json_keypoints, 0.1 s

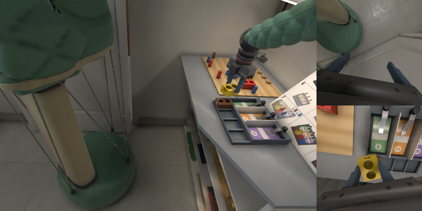R 431 -585 889, 0 0 -100, -48 -88 0, 49. L 13 352 656, 0 0 -100, 0 100 0, 110. Base. Camera -295 -707 1306, 61 44 -65, 63 -77 7
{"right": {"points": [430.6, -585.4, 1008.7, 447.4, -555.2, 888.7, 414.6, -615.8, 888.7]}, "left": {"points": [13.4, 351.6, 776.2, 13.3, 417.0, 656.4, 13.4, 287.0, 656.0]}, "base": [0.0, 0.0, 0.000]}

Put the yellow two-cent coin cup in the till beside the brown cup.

{"right": {"points": [396.5, -606.0, 1007.6, 414.9, -582.5, 887.7, 379.2, -629.5, 887.5]}, "left": {"points": [13.4, 351.6, 776.2, 13.2, 417.0, 656.4, 13.3, 287.0, 656.0]}}
